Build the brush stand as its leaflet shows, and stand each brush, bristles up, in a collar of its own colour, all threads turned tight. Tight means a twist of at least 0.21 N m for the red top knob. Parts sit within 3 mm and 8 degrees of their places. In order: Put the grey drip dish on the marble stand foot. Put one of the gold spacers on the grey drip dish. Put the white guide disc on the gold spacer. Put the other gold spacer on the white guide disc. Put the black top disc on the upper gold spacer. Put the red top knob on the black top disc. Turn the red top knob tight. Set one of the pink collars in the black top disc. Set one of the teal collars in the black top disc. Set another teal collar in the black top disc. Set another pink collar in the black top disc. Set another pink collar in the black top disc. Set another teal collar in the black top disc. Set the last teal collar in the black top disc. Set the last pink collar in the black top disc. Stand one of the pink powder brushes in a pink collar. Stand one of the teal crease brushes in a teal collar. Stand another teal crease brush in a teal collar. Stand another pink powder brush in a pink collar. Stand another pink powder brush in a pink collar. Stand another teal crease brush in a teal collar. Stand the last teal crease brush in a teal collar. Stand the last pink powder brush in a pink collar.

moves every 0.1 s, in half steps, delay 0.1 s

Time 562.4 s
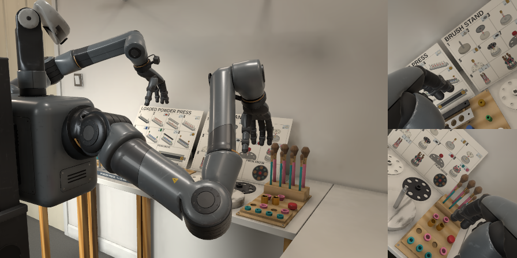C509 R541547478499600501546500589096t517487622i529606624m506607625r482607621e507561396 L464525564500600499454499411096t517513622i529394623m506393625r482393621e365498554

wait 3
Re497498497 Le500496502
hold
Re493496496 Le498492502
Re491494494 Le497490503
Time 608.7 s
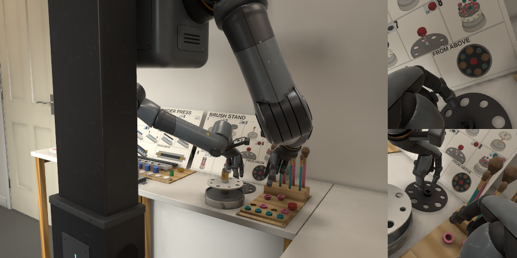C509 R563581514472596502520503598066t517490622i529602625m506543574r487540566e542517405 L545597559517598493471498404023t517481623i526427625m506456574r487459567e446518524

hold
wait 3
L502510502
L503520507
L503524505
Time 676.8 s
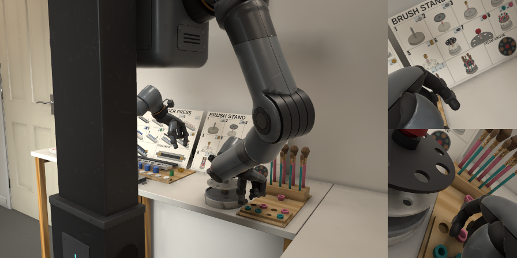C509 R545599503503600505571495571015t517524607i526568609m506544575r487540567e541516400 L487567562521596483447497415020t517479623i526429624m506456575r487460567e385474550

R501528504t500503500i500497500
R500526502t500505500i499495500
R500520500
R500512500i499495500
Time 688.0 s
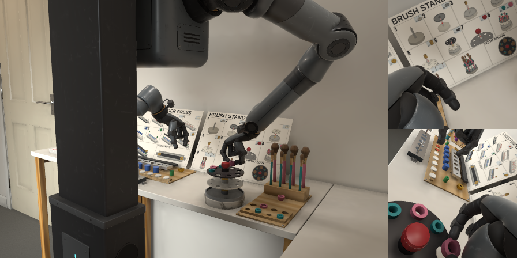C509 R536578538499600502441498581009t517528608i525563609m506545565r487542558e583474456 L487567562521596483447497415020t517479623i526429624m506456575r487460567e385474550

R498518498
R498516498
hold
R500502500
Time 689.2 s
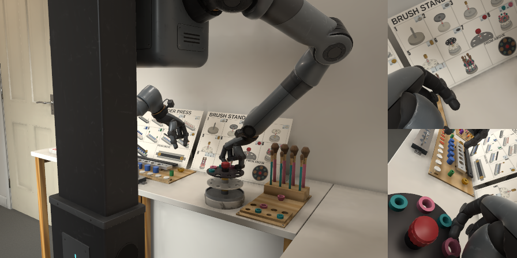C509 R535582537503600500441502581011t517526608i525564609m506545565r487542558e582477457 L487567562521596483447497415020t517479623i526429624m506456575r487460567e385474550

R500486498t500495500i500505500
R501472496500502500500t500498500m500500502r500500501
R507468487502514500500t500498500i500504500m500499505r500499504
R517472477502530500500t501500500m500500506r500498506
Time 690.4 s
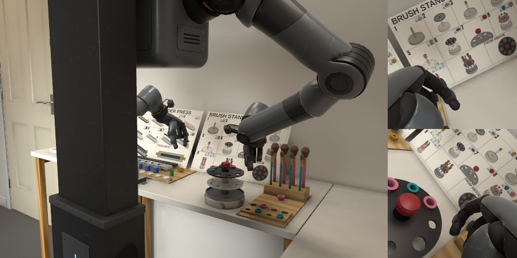C509 R547576521501600502516498599018t517522608i526570609m506544575r487540567e576495418 L487567562521596483447497415020t517479623i526429624m506456575r487460567e385474550

R524540466502560498500e449548471
R521546470502562500500e447550482
R518548473502562500500e444546492
R518548473500560498500e443544500
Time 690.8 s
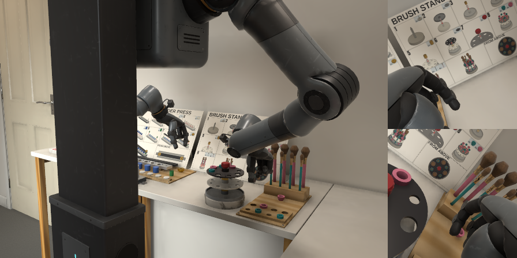C509 R553585513502600503564496577018t517522608i526570609m506544575r487540567e565505411 L487567562521596483447497415020t517479623i526429624m506456575r487460567e385474550

R516548475500558498500e445540507
R513546476502554498500
R512534482502542498500
R509522488500528500500
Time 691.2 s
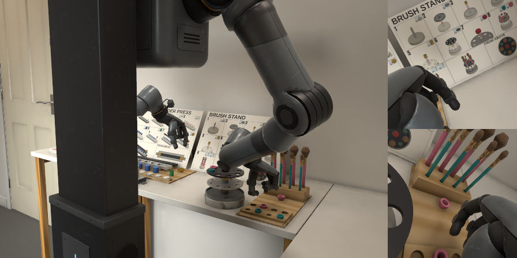C509 R557595508504600504590495544018t517522608i526570609m506544575r487540567e554514412 L487567562521596483447497415020t517479623i526429624m506456575r487460567e385474550

R503510495500514500500
R500504498
hold
hold
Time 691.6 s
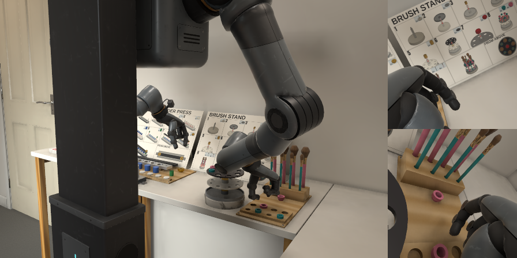C509 R557597507504600503593495535018t517522608i526570609m506544575r487540567e550516413 L487567562521596483447497415020t517479623i526429624m506456575r487460567e385474550

R504510501
R505524503500498500500
R505530503
R505530503t500503500i500497500
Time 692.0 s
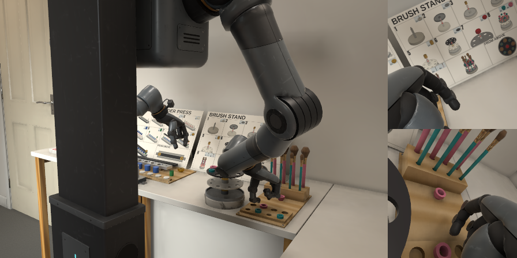C509 R558600507504600503593495536018t517522608i526570609m506544575r487540567e550517414 L487567562521596483447497415020t517479623i526429624m506456575r487460567e385474550

R502526500t500505500i500495500
R500520500i500495500
R500512498i500495500
Ri499495500
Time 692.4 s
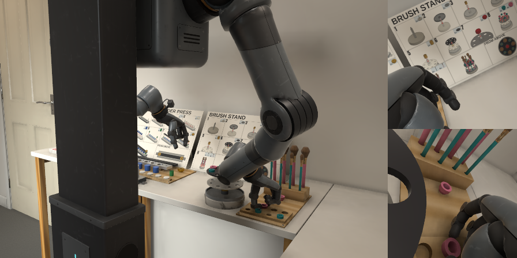C509 R559605508504600503593495536012t517526607i526566609m506544575r487540567e548518416 L487567562521596483447497415020t517479623i526429624m506456575r487460567e385474550

Rt500501501i499495500
Rt500498500i500499499
Rt500501500i500498498m500500498r500500498
Rm500500497r500500497
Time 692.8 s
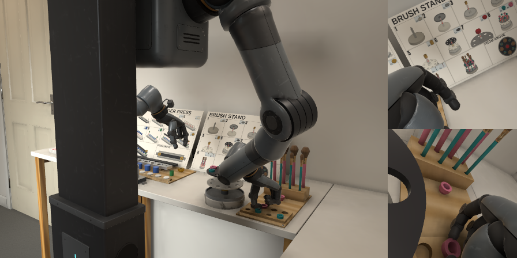C509 R559605508504600504593495536011t517526607i525563609m506544575r487540567e548518416 L487567562521596483447497415020t517479623i526429624m506456575r487460567e385474550

Rt501503500i500496499
Rm500500497r500500497
Rt500503500m500500497r500500497
R500496500m500500497
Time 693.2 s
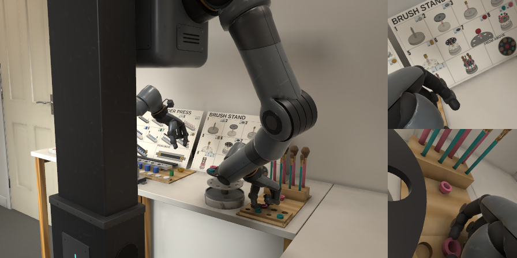C509 R559605508504600504593495537009t517528607i525562609m506544571r487540563e548518416 L487567562521596483447497415020t517479623i526429624m506456575r487460567e385474550

R500484500m500500497r500500497e511494496
R494470499
R486458497498502500500t501503498m500500497r500501498
R470440496500504500500
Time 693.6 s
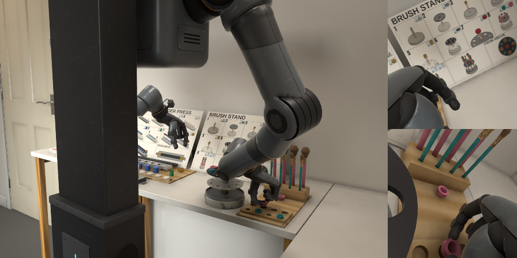C509 R558601507504600503593495536009t517528608i525562609m506544568r487540560e550517415 L487567562521596483447497415020t517479623i526429624m506456575r487460567e385474550

R454426496500506500500
R448420495500508500500r500501499e486504487
R446420496500510500500e485506495
R442432502498510500500e476512507
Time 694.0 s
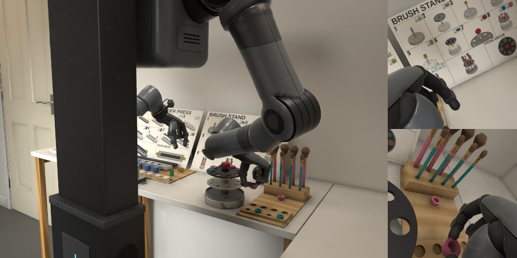C509 R548584506504600504595495531008t517528607i525563609m506544566r487542559e548517411 L487567562521596483447497415020t517479623i526429624m506456575r487460567e385474550

R438446511498508500500e467518520
R434464521500508500500e462522533
R433480527500510500500e458522542
R433496535500508500500
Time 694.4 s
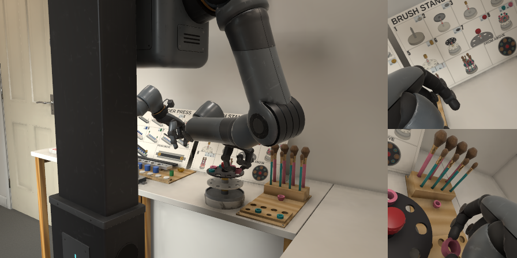C509 R534574509504600503597496525008t517528607i525563609m506544566r487542558e541520415 L487567562521596483447497415020t517479623i526429624m506456575r487460567e385474550

R437508538500506500500
R450514532500506500500
R466512523500504500500
R483508513
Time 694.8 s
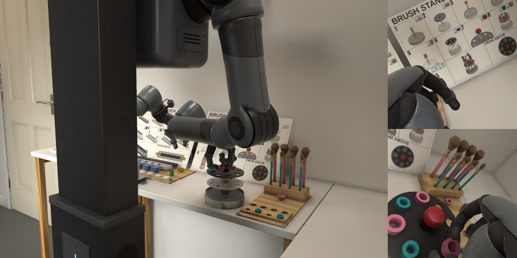C509 R522575517504600503598495520008t517528607i525563609m506544566r487542558e532524425 L487567562521596483447497415020t517479623i526429624m506456575r487460567e385474550

hold
hold
hold
R500510498
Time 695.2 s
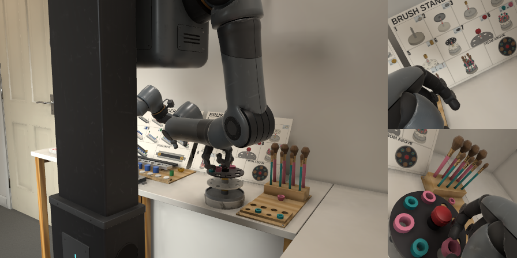C509 R521576518504600503598495520008t517528607i525563609m506544566r487542558e530524427 L487567562521596483447497415020t517479623i526429624m506456575r487460567e385474550

R499518496500500502500
R499520496
R500516498
R500510500
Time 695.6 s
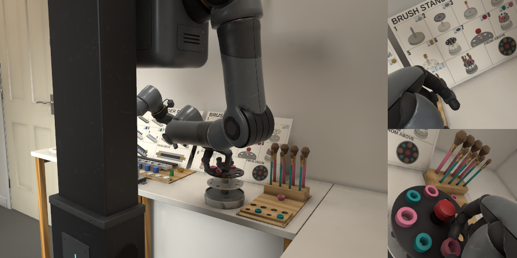C509 R521580517503600503598496520008t517528607i525563609m506544566r487542558e530524427 L487567562521596483447497415020t517479623i526429624m506456575r487460567e385474550

hold
hold
R500500500t500501499
R500502500t500501500i500499500
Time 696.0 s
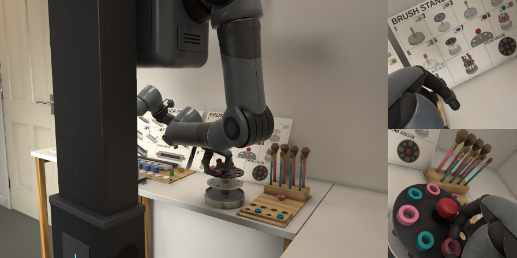C509 R521580517503600503598496520008t517528607i525563609m506544566r487542558e529524427 L487567562521596483447497415020t517479623i526429624m506456575r487460567e385474550

Rt500499500i500501500
Rt500498500
Rt500498500i500502500
R502500500t500497500i500503500
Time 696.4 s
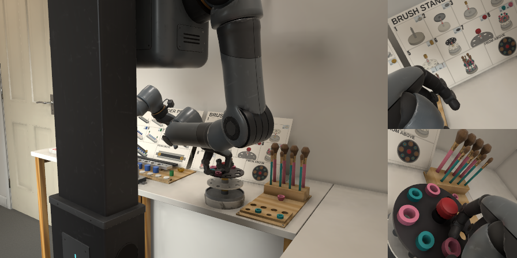C509 R521580517503600503598496520011t517527607i525564609m506544566r487542558e529524427 L487567562521596483447497415020t517479623i526429624m506456575r487460567e385474550

R502486500t500495500i500506500m500500501r500500501e507498504
R503472497t500497500m500500503r500499503
R515468489500496500500t501500500i500502499m500500506r500499505
R533474479500490500500i500499500m500500506r500499505
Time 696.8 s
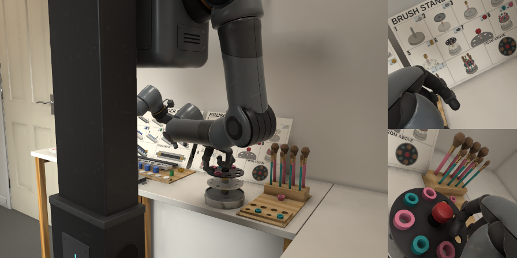C509 R521577517503600503598496520017t517523607i526569609m506544568r487541560e531524427 L487567562521596483447497415020t517479623i526429624m506456575r487460567e385474550

R555496465500482500500m500500505r500499505
R571518456500474500500i500499500m500500503e571472435
R576534453500472500500m500500502e575464436
R576540453500474498500r500500501e566458439
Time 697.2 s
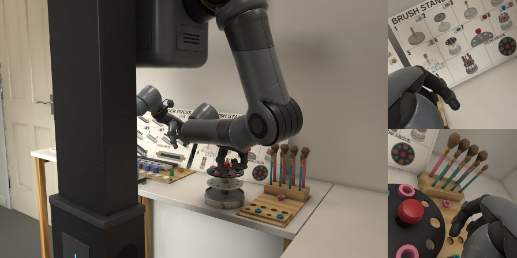C509 R534578509503600503594496535015t518524607i526568609m506544574r487540566e541521416 L487567562521596483447497415020t517479623i526429624m506456575r487460567e385474550

R573542454500474498500m500500501e559452443
R573542454500474500500e556450449
R571542454502474500500e550450456
R573542454502472500500e545448461
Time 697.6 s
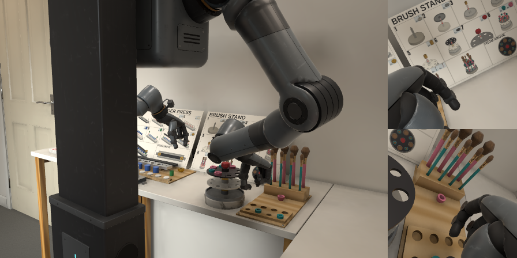C509 R548586500503600503586496551015t518524607i526568609m506544575r487540566e554511403 L487567562521596483447497415020t517479623i526429624m506456575r487460567e385474550

R571540456500474500500e537454471
R564536460500478500500e529462480
R547528471500482500500e519472486
R531518480500488500500e512484492
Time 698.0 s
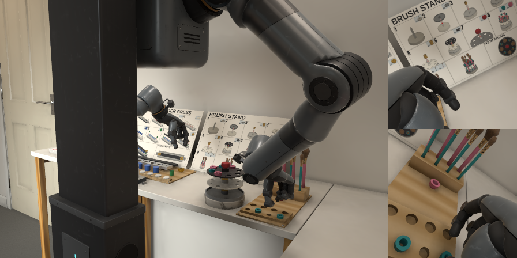C509 R565596489503600504573495568015t518524607i526568609m506544575r487540566e563501396 L487567562521596483447497415020t517479623i526429624m506456575r487460567e385474550

R514508491
hold
R500500500
hold
R500502500
R502512502
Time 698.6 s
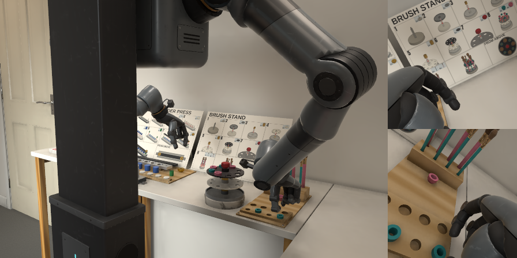C509 R567598487503600504571495570015t518524607i526568609m506544575r487540566e564498395 L487567562521596483447497415020t517479623i526429624m506456575r487460567e385474550

R503522505502500500500
R503528507
R501530504t500502500i500497500
R502526502t500504500i500495500
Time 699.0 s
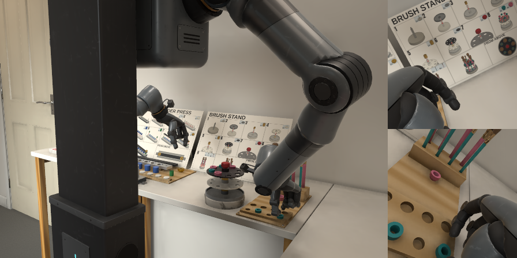C509 R568602488502600505571495570015t518524607i526568609m506544575r487540566e563501397 L487567562521596483447497415020t517479623i526429624m506456575r487460567e385474550

R502520500
R500512500t500504500i500495500
Ri500495500
Rt500502501i500495500
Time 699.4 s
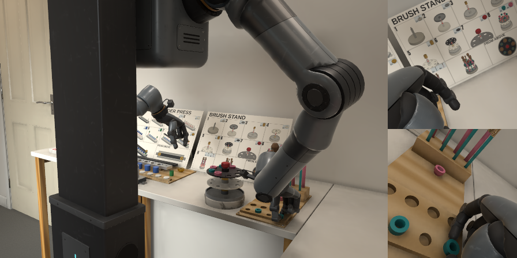C509 R568606489502600505571495570010t517527606i525563609m506544575r487540566e561503398 L487567562521596483447497415020t517479623i526429624m506456575r487460567e385474550

Rt500499500i500499499
Rt501501500i500498498m500500497r500500498
Rr500500497
Rt501503500i500496499m500500497
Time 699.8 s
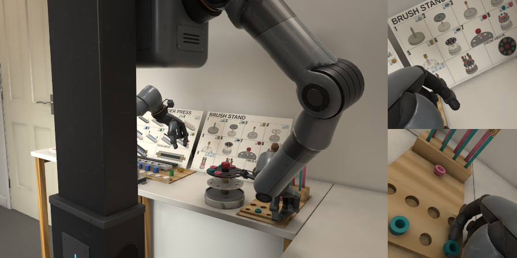C509 R568606489502600505571495570008t517528606i525561609m506544574r487540566e561503398 L487567562521596483447497415020t517479623i526429624m506456575r487460567e385474550

Rm500500497r500500497
R502504500t500502500m500500497r500500497
R502496500m500500497
R502486500m500500497r500500497
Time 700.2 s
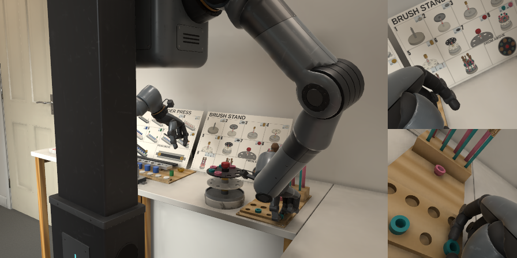C509 R568606489502600505571495570007t517529606i525561609m506544570r487540563e561503398 L487567561521596483447497415020t517479623i526429624m506456575r487460567e385474550

R496474507e513486499
R488466516m500500497r500501498
R476458536
R462450555
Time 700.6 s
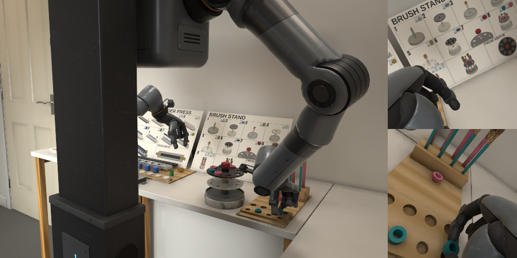C509 R567602490502600505571494570007t517529607i525561609m506544567r487540559e563501398 L487567562521596483447497415020t517479623i526429624m506456575r487460567e385474550

R455446566
R453446568e504516540
R455444568
R454444570
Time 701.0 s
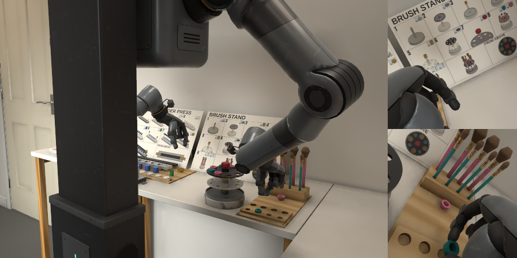C509 R558589503502600505571495570007t517529607i525561609m506544565r487541559e564504404 L487567562521596483447497415020t517479623i526429624m506456575r487460567e385474550

R452446570
R453448568
R457464566e489522563
R460484563
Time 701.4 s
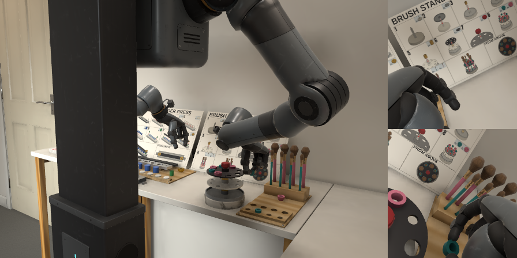C509 R548577518503600505571495570007t517529607i525561609m506544565r487541559e561509415 L487567562521596483447497415020t517479623i526429624m506456575r487460567e385474550

R469502549
R479510530
R489506514
R495502503500500500500
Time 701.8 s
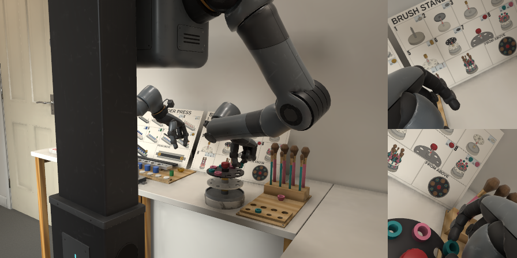C509 R541576529503600505571495570007t517529607i525561609m506544565r487541559e558513426 L487567562521596483447497415020t517479623i526429624m506456575r487460567e385474550

hold
hold
R500508500495500503500
R500516498492500507500
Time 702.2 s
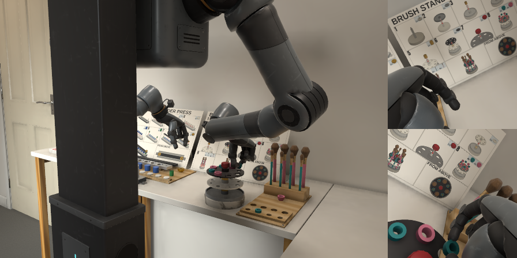C509 R540577530503600505571495570007t517529607i525561609m506544565r487541559e557514427 L487567562521596483447497415020t517479623i526429624m506456575r487460567e385474550

R500518500495500505500
R500516500
hold
R500502498
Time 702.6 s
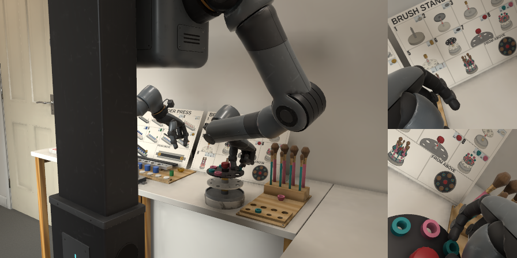C509 R540580530500600501571500571007t517529607i525561609m506544565r487541559e557514428 L487567562521596483447497415020t517479623i526429624m506456575r487460567e385474550

hold
hold
R500502500i500497499r500501499
Rt500501500i500499500r500501500
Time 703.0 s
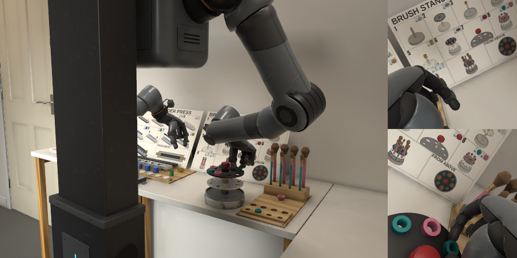C509 R540580529500600501571500571007t517529607i525561609m506544565r487541559e557514428 L487567562521596483447497415020t517479623i526429624m506456575r487460567e385474550

R500502500t500499500i500501500r500499500
Rt500498500r500499501
Rt500498500i500502500
R500498500t500497500i500503500
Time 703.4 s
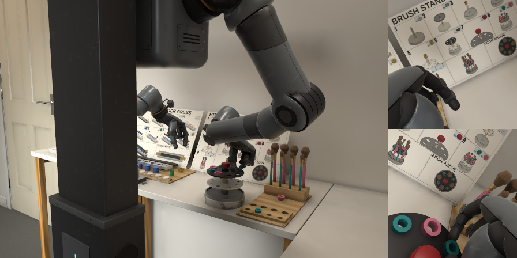C509 R540581529500600501571499571008t517528607i525562609m506544565r487541559e557514428 L487567562521596483447497415020t517479623i526429624m506456575r487460567e385474550

R500484500t500496500i500505500
R503470497t500498500i500505500m500500502r500500501
R519474479500502500500m500500505r500499504e521486480
R537488459500506498500m500500506r500499505e524482462
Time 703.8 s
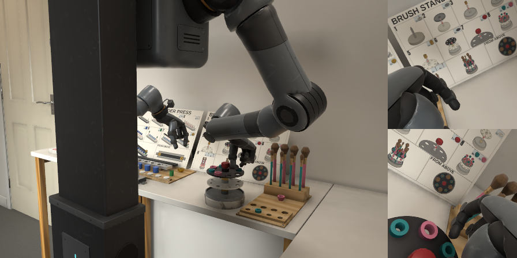C509 R540577529500600501571499571014t517524607i526566609m506544566r487541559e557514427 L487567562521596483447497415020t517479623i526429624m506456575r487460567e385474550

R550508439502510498500m500500506r500499505e518480443
R552528429502510498500m500500505r500500504e512482435
R539546424502510498500e501488439
R518558426502512498500e489494446
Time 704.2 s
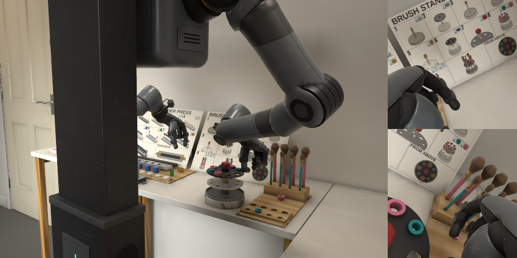C509 R550579517501600502575498566015t517524607i526568609m506544573r487540565e561510416 L487567562521596483447497415020t517479623i526429624m506456575r487460567e385474550

R505566428503512497500e481500457
R498568432503510497500e477504464
R497554448500508498500e481504475
R497534465500506498500
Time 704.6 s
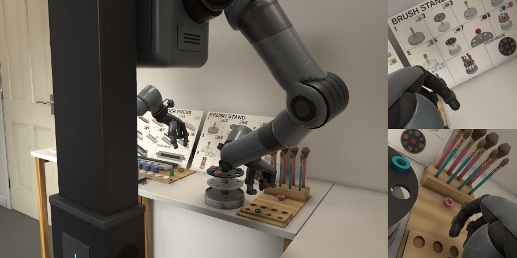C509 R552593502503600504580495559015t517524607i526568609m506544574r487540566e558509406 L487567562521596483447497415020t517479623i526429624m506456575r487460567e385474550

R498518481
hold
hold
hold
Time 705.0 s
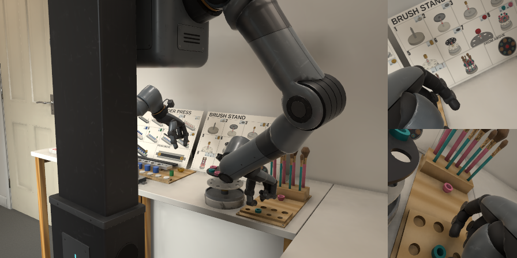C509 R552598497504600504582495557015t517524607i526568609m506544574r487540566e556510404 L487567562521596483447497415020t517479623i526429624m506456575r487460567e385474550

R502510502500500502500
R503524505
R503528507
R503528505t501503500i500497500
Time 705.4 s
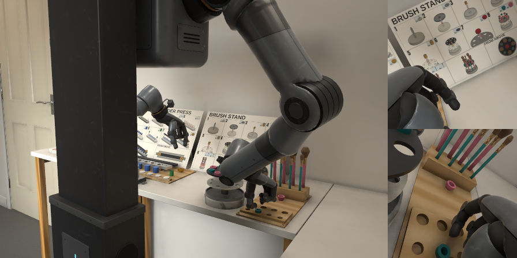C509 R552601498503600504582495557015t517524607i526568609m506544574r487540566e555511405 L487567562521596483447497415020t517479623i526429624m506456575r487460567e385474550

R502526502t501505500i500495500
R500520500i499495500
R500512500t500503500i500495500
Ri499495500
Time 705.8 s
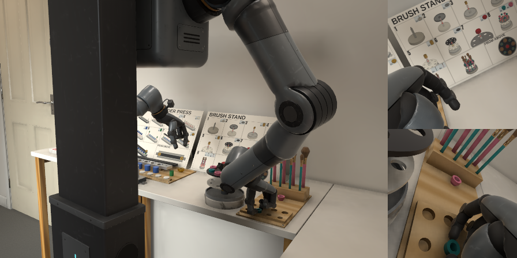C509 R552606499503600504582495557008t517528607i525563609m506544574r487540566e553513407 L487567562521596483447497415020t517479623i526429624m506456575r487460567e385474550

Rt500500501i500497500
Rt501499500i500498499
R502506498t501501499i500498498m500500497r500500497
hold
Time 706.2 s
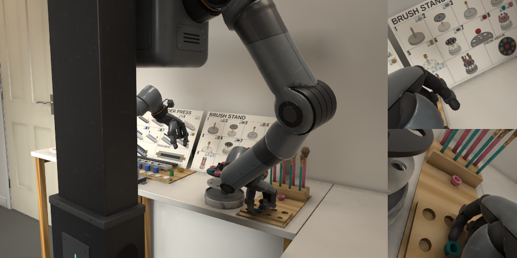C509 R553606499503600504582495557007t517528607i525560609m506544574r487540566e553513407 L487567562521596483447497415020t517479623i526429624m506456575r487460567e385474550

Rt501503500i500496499m500500497r500500497
Rm500500497r500500497
R502502500
R502496500m500500497r500500497
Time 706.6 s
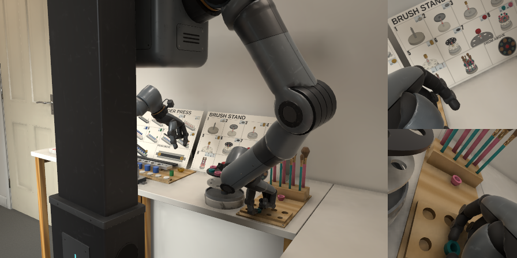C509 R552606499503600504582495557006t517529607i525560609m506544570r487540562e553513407 L487567561521596483447497415020t517479623i526429624m506456575r487460567e385474550

R500486500
R496472501t501503499m500500497r500501498e511492494
R487462505
R469448512
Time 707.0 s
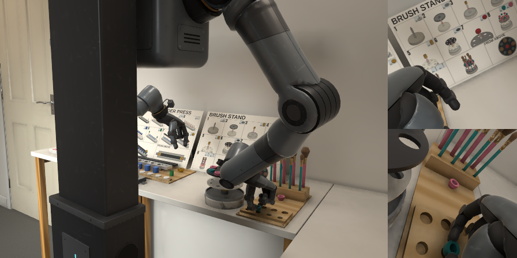C509 R552601499503600504582495557006t517529607i525560609m506544567r487541559e554512406 L487567562521596483447497415020t517479623i526429624m506456575r487460567e385474550

R451436518m500501498r500501499
R440430522
R438430521e487510512
R440430524e488512518
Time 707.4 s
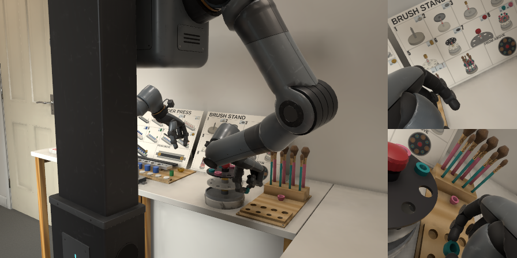C509 R541587503503600504582495557006t517529607i525560609m506545565r487542558e553512405 L487567562521596483447497415020t517479623i526429624m506456575r487460567e385474550

R447436529e482518525
R461458539e480520535
R476480546e484520544
R489498543
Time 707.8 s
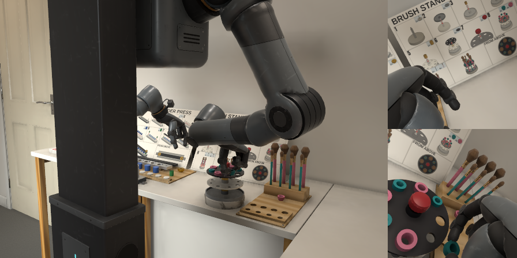C509 R531576510503600504582495557007t517529607i525560609m506545565r487542558e550516411 L487567562521596483447497415020t517479623i526429624m506456575r487460567e385474550

R499508533
R503506517
R501502504
hold
